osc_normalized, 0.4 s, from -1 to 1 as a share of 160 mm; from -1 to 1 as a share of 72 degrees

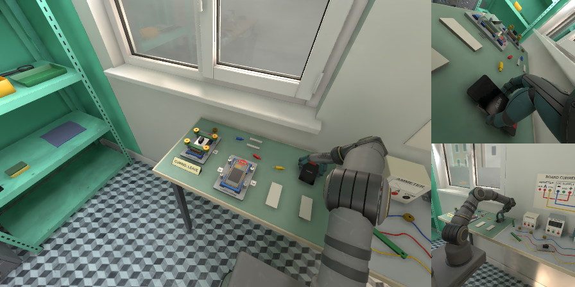R 549 37 17, 0 1 -100, 15 99 1, 53, tips 13 6 105, 18 71 105, 3 73 105. Base. Head 26 45. Camera 13 195 594, 63 31 -71, 44 -90 0

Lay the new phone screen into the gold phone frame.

[-0.159, 0.292, 0.280, -0.001, -0.001, 0.017, 0.05, 0.000, 0.000, 0.000, 0.000, 0.000, 0.000, 0.000, -0.009, -0.001, 0.000, 0.000, 0.000, 0.000, 0.000]
